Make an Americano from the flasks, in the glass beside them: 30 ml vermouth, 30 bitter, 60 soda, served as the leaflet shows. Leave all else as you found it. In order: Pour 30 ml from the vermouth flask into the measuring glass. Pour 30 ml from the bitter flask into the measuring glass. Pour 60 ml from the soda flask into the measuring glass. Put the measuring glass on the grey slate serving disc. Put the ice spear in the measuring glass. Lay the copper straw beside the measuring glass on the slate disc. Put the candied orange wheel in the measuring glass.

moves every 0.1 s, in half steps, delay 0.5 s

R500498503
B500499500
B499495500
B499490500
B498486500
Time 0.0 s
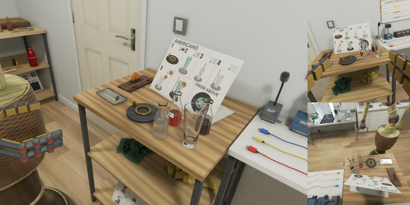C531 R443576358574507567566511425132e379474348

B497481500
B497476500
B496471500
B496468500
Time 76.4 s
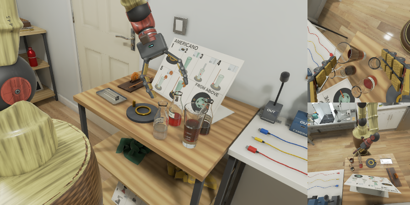C531 R523574410538583459412546511106e452445376

R530502480548540498500
R529510482546540499500
R525518487544536500500
R522524489542534499500
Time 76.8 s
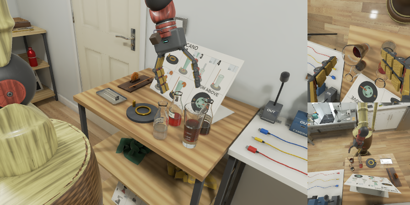C531 R533571405529594483424534555106e451441364

R516520491530526498500
R507512493520516498500
R500504497
R499500498502502499500
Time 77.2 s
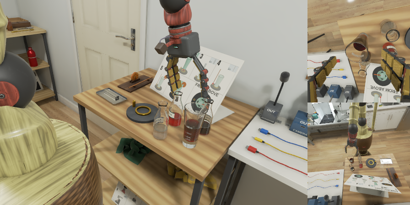C531 R538573402528596504441513580106e450440357

hold
hold
hold
hold
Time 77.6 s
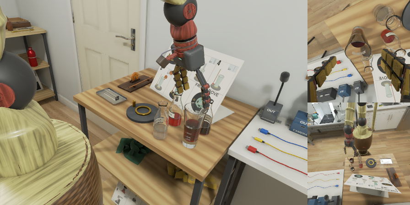C531 R541576401530594516453500588106e451441355

R496496498
R494496499
hold
hold
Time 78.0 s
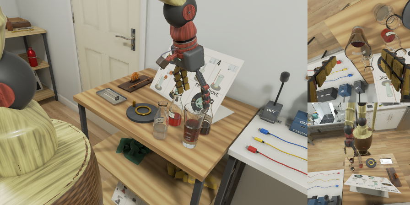C531 R541577401530594516453500588106e451441355

hold
R500504500
R503514500
R508528501
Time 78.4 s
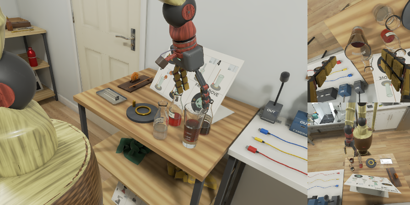C531 R540577401530594516453500588106e451441355

R514538502
R515542504
R512540503
R510536503
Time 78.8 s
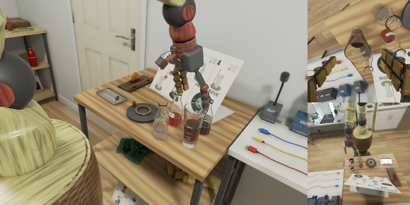C531 R541579401530594515453500588106e452441356

R508532504
R505520504502500499500
R504512502
hold
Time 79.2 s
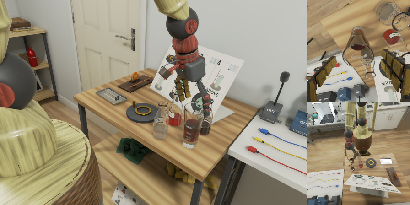C531 R544588403530594515453500588106e460445360

hold
hold
R497498500500500500460
R497498500500500500460
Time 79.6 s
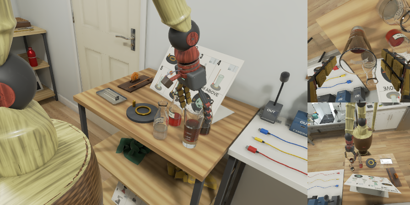C531 R546593403530594516453500588106e465447362

R497498500500500500460
hold
R498496497
R499496498500500500460
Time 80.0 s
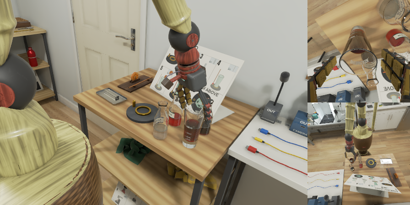C531 R546593403530594516453500588106e465447362

R499496498500500500460
R499496498500500500460
R499496498500500500460
R497498500500500500490
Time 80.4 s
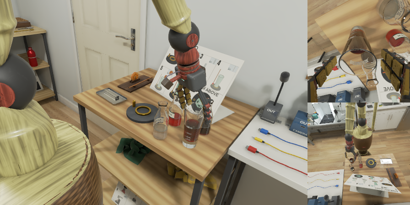C531 R546593403530594516453500588096e465447362

R497498500500500500490
R497498500500500500490
hold
hold
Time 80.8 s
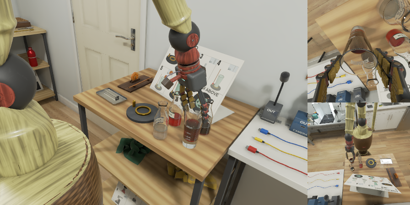C531 R546593403530594516453500588077e465447362

hold
hold
R497490500
R497480500
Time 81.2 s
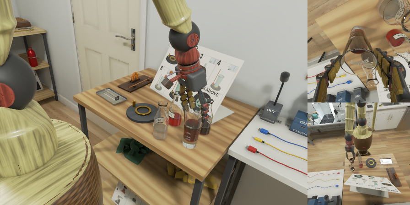C531 R546593403530594516453500588076e466447362

R500460500
R500444500
R495430504502498499500
R491426509
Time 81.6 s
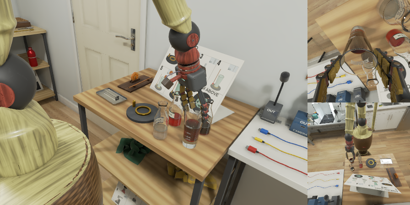C531 R546593403530594516453500588076e465447362

R490422517500496497500
R488424524499494498500
R486426528500492500500
R482426530500492500500
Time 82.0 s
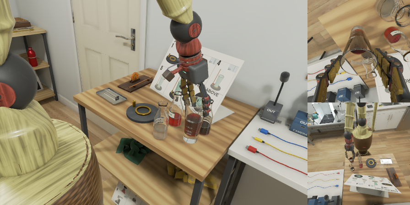C531 R545582404530594516453500588076e459444359

R481428531500492500500
R479428532502492499500
R477430534503492500500
R473432537501490502500
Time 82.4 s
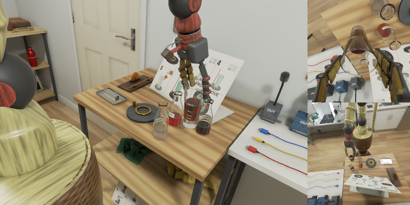C531 R543567409529594517449500586076e450440356

R471436541500488500500
R467440544502488499500
R464448546502488499500
R459456549500486500500
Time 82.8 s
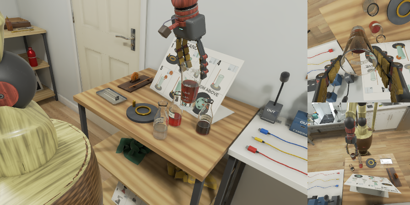C531 R539555415528594519445500583076e443438353

R453474551500484500500
R450488554503484500500
R449506549503486500500
R450520546501486502500
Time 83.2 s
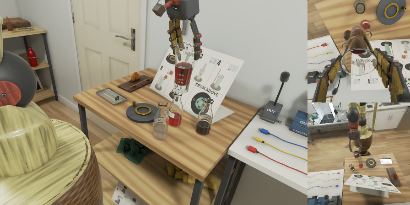C531 R532543424527594521438500578076e438436351

R452536540501486502500
R456546535501486502500
R460552529500488500500
R462554525500490500500
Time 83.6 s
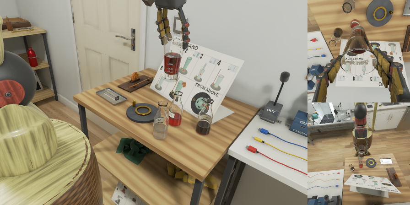C531 R521542437525594524429500570076e436436351

R464558521501490502500
R467560519501490502500
R470562517500492500500
R472562516500494500500
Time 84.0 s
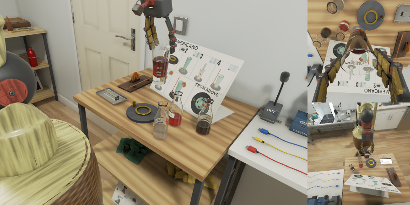C531 R513551444522594526423501564076e438437355

R474564512501494502500
R477562509501494502500
R484556505
R490546503498496501500
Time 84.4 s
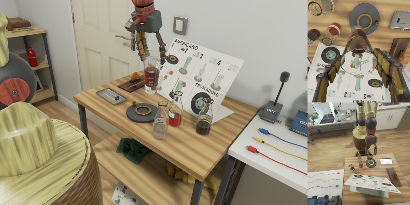C531 R505567450521594528419501559076e441439361

R494530499
R498516497500500500500
hold
hold
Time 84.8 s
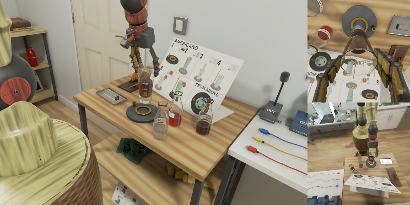C531 R501579453519594529417500556076e445443369

R499494496
hold
hold
hold
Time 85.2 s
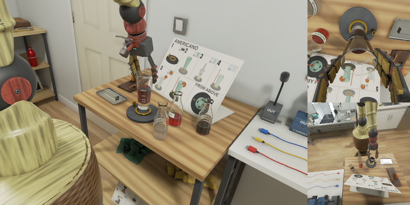C531 R500585453519594528417500556076e447444372

R502492496
R505492496
hold
hold
